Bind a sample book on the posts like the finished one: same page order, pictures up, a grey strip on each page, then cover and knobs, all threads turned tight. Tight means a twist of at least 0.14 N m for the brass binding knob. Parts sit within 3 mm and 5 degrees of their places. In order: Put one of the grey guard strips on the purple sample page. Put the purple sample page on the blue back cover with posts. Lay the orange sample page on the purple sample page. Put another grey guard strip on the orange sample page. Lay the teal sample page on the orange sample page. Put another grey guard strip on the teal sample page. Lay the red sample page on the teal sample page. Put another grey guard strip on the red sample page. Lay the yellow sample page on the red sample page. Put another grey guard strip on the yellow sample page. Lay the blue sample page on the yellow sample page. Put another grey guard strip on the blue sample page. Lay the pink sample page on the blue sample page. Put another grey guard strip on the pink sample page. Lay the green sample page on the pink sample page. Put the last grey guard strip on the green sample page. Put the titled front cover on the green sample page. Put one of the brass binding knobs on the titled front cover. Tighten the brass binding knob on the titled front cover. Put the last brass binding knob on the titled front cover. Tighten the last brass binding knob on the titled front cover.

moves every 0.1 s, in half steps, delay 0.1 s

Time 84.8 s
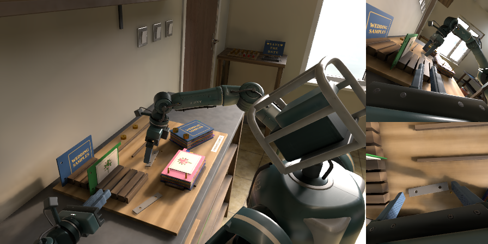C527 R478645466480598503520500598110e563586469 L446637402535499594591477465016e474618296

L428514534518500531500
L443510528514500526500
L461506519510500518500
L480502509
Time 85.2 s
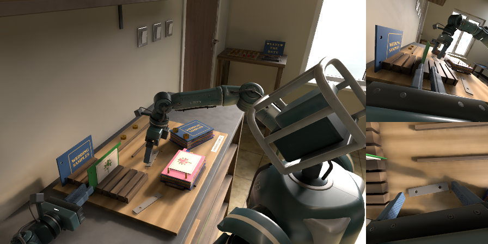C527 R478645466480598503520501598110e563586469 L435639408537496593593497463016e468618307

L493500503502498502500
hold
hold
R496512501502502500500 L505500509
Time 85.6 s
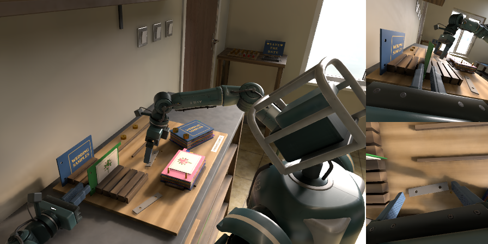C527 R478645466480598503520501598110e563586469 L433639408536496593593500464016e466618310

R494524501502504500500 L508500517500500502500
R496524501 L510500528499498504500
R498518500 L512500530
R500514500 L512498528500498502500
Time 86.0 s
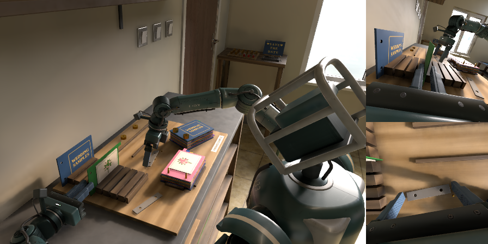C527 R477649466480598505521500598110e562588469 L435639413535497593594501465016e466618311

R500512500 L509498521
R500506500 L506500513
R500502500
hold
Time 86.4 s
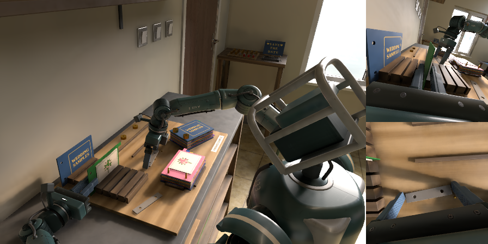C527 R477651466480598504521500598110e562588469 L436639417535497594594502465016e465618313

R500502500500500500486 L498500498502500500484
hold
L500500500
hold
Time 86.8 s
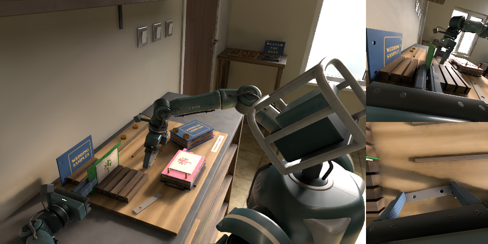C527 R477651466480598504521500598105e562589469 L436639416535496594594502465002e465618313

hold
hold
R500482502
R500462500500498500500
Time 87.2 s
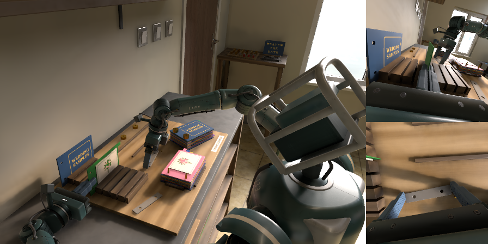C527 R477650466480598504521500598105e562588469 L436639417535496594594502465001e465618313

R501452494500486502500
R503458492497472504500
R503472490497466506500
R506488489497464506500
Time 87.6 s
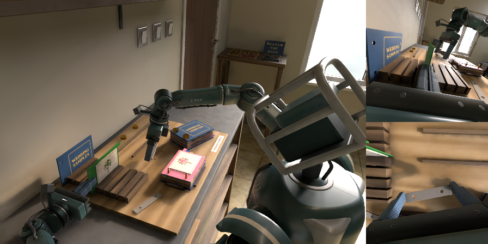C527 R478642465478598500508501600105e564586470 L436639417535496594594502465001e465618313

R506496489497464506500
R504498488495464505500e510504516
R506498489495464505500
R506498487497464506500
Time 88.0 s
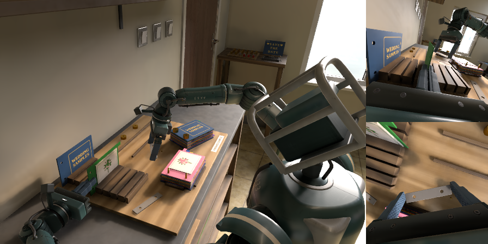C527 R479641462475596491480504598105e567587473 L436639417535496594594502465001e465618313

R506498489497464506500
R506496489497464506500
R508496489495464505500
R508498485495462505500
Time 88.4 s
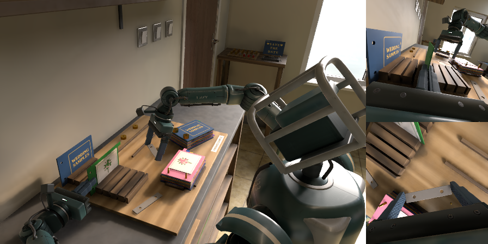C527 R480640459474595480451505587105e569590478 L436639417535496594594502465001e465618313

R513496482497462506500
R518492474497464506500
R528486460497464506500
R540482445497464504500
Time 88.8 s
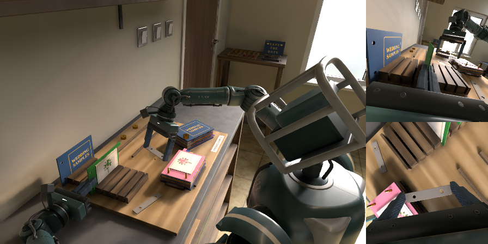C527 R484638453477593471428504569105e571592480 L436639417535496594594502465001e465618313

R550478430495464503500
R558476421495464505500e525484510
R560474420495464505500
R557478423497468504500
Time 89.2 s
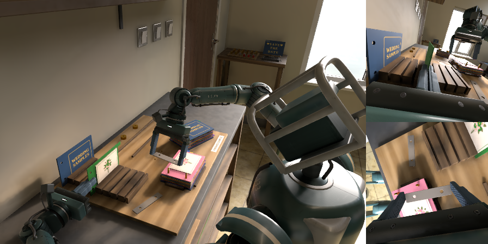C527 R495634439481592464414502550105e575590482 L436639417535496594594502465001e465618313

R540498449498478502500
R520516475498490502500
R505514491498496500500
R500506498
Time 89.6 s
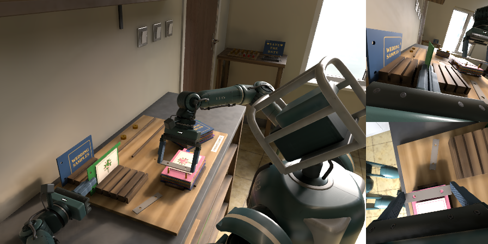C527 R502634430485591461407501537105e577590483 L436639417535496594594502465001e465618313

hold
hold
R502508500
R506516501500500502500
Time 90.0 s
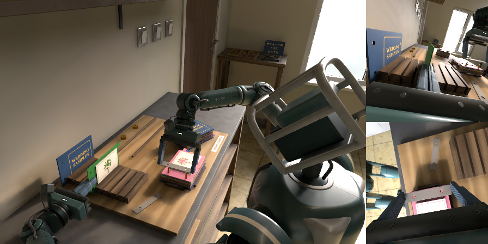C527 R502634429485591461407501537105e577590483 L436639417535496594594502465001e465618313

R504520503
R502520502
R500518500502500500500
R500514500
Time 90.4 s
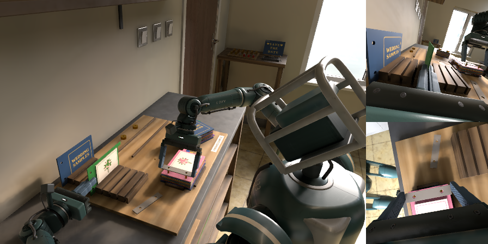C527 R503639430484591461407500537105e578592485 L436639417535496594594502465001e465618313

hold
hold
hold
R500508500
R500514500
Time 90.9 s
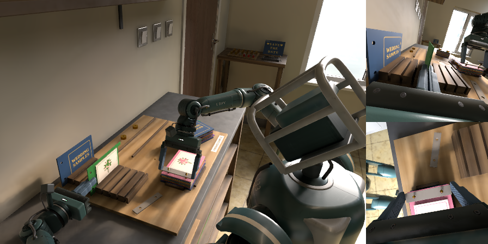C527 R503640430484591461407500537105e578592485 L436639417535496594594502465001e465618313

R500510500
R500502500500500500510 L500496500
L500480500
L500456500
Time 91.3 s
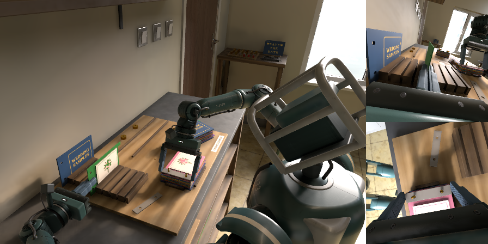C527 R503642430484591461407500537106e577593485 L436639417535496594594502465001e465618313

L504428501498500498500
R500498500 L514412502495500493500e511466481
R500482500 L536434505490498482500
R500460500 L553470508486498472500
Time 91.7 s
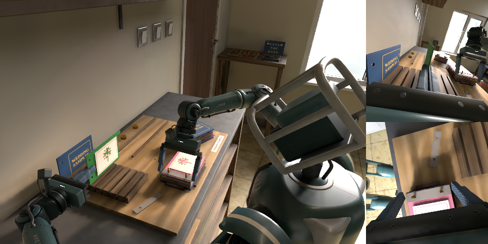C527 R503642430484591461407500537110e577593485 L438625417535497594594499465001e467613310

R501432504500502500500e510466489 L560496507482498467500
R504414515500506500460 L562504507482498467500
R508426544500516500460 L563506509484498467500
R516456573500526500460 L561506509482498467500
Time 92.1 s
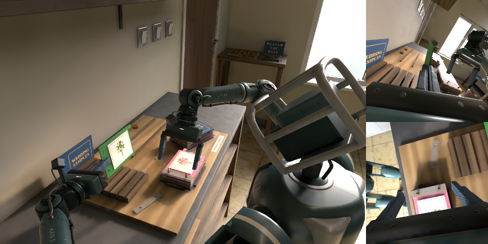C527 R503626432483591462409499541106e581586484 L452622419532501595590471469001e471612302

R521484594500532500460 L561506509482498467500
R524502600500536500460 L563506509482498467500
R522512600500536500460e563506527 L561506509482498467500
R520512598500536500460e558506520 L561506509483498465500e506506489
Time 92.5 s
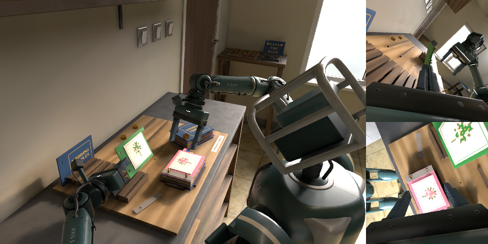C527 R507623450475591466419500559074e591586489 L464623421531504595582448475001e472612299

R518510583500536500465e548506515 L562506507483498465500e505510493
R514508571500536500500 L562506507482498467500e503502494
R509506552500534500500 L562504507484498467500e502488500
R507504539500536500500 L564506507484498467500e499488504
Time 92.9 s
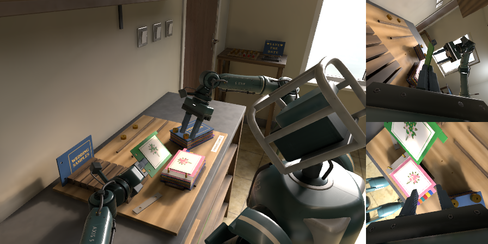C527 R512625470466590475441500581034e604587493 L479624423531509595564424486001e474612297

R505502525500536500500 L561506509482498467500
R501502518502536500500 L561508509482498467500
R502502516502536500500 L559510508483498465500
R502502514500536500500 L555510512485498465500
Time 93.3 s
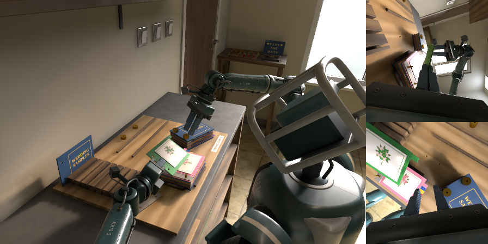C527 R512626475461591484462500593030e607586493 L491625425532512594546411496001e473609299

R502500514500536500500 L546514517487498466500
R502502516500534500500 L533520523491498466500
R502502514500534500500 L518524527495496467500
R504502515498534500500 L508528527496496469500
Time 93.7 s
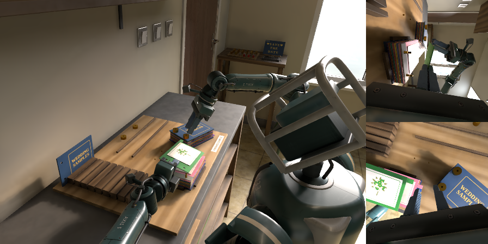C527 R513626478458590495488500599030e609583491 L501629429533513594521402506001e470611305

R502500514500534500500 L501530518499498480500
R504502515500534500500 L499532508
R504502515500534500500e500480486 L498524502501498496500
R504500517500534500500
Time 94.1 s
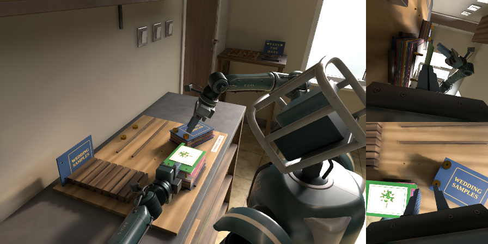C527 R513627481458591506514500599030e610580490 L502635433533509594505400508001e467621309

R504500513500528500500 L500500500500500500500
R503500508500520498500
R501500506500512498500
R500500502500504500500
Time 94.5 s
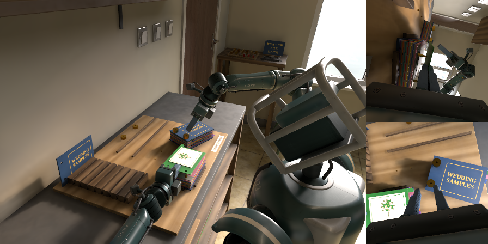C527 R514627484461591515535500594030e610577487 L502637433533509594505400508001e467623309

hold
hold
L502506500
L502512498500498500500
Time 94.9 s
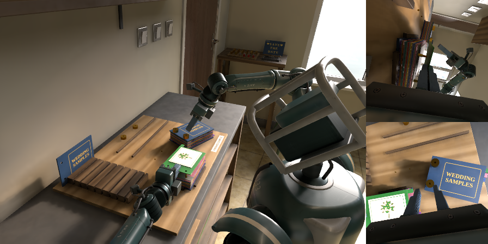C527 R514627484461591515537500593030e609577487 L502637433533509594505400508001e467623309

L500512498
L500510500
L500508502
hold
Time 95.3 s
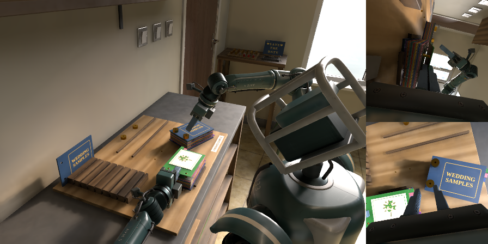C527 R514627484461591515537500593030e609577487 L502639433532509594505400508001e467626309

hold
hold
R495486489500496500500 L500498500502500500510
R489474476500490500500 L500498500502500500508
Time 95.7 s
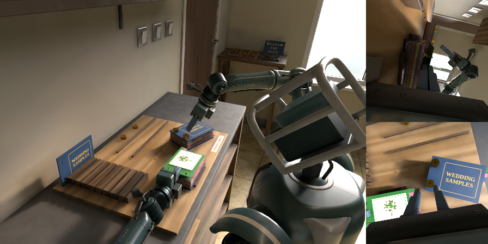C527 R514626484461591515536500593030e609576487 L502639433532509594505400508006e467626309

R479480452502478502500
R467498431502468502500 L498502498
R463506420502462502500 L496500487
R463504418501462504500e461496490 L492500475
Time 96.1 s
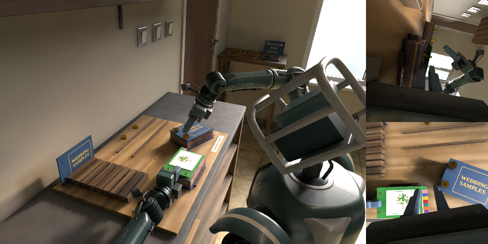C527 R509623472458590508518500598030e606576486 L502639433532508594505400507008e467627309

R464504416501462504500e459496488 L487498466
R464504416502462502500e455500488 L484496457500500502508
R463506418502462502500 L478494444503502508500
R465504418501462504500 L471490431507502519500
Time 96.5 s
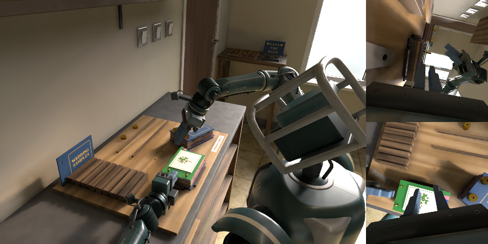C527 R501624454455589497489498599030e596575484 L499638424532508594506400507013e471623301

R465504418501462504500 L467488433510504526500
R465504418501462504500 L468488439512504532500
R465506420502462502500 L468490443513504534500
R465506418502462502500 L468490443515504536500
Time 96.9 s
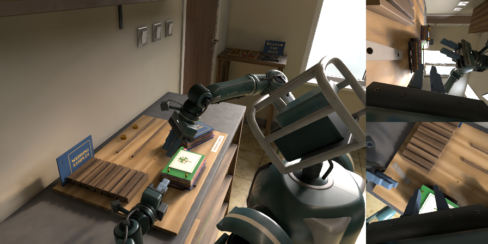C527 R492626434456588484458496591030e582578479 L491636408532508594530405497016e485622283

R465506418501462504500e444512470 L468488443515504536500e548520458
R467504419501462504500 L466488443513504534500
R467504419501462504500 L463488446513504534500
R469508423502466502500 L458490454515504535500
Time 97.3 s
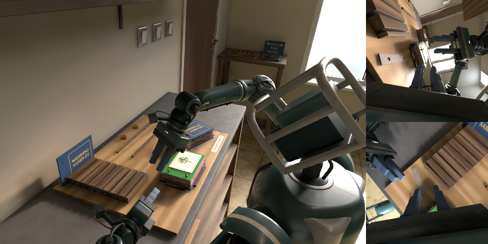C527 R484626416460587472434493575030e569582472 L484633395533507594554417487016e495626275

R478518444502476502500 L450490467515504535500
R488524468500484502500 L438494481515502535500
R495518489 L425496501516502533500
L411498516518502533500
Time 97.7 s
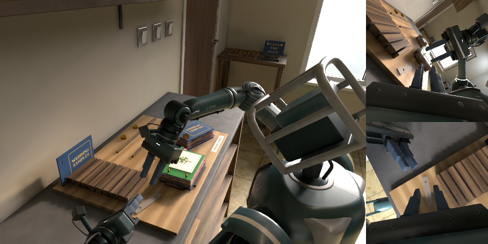C527 R481630408463587468425492565030e563585468 L473632390534505594571433478016e495627275

R500502500 L403500527518502533500
L398502534518500531500
L398504538518500531500
L398504538516500531500
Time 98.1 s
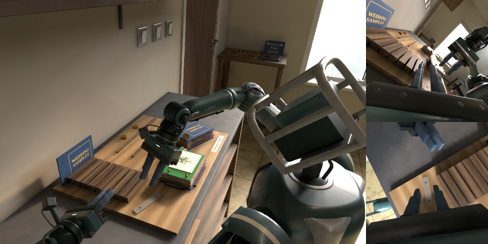C527 R481631408463587468425492565030e563586468 L448632397535501594586459469016e478620290

L397504540516500531500e438474592
L395504540518500531500e443480601
L400502536518500531500
L404506535516500529500
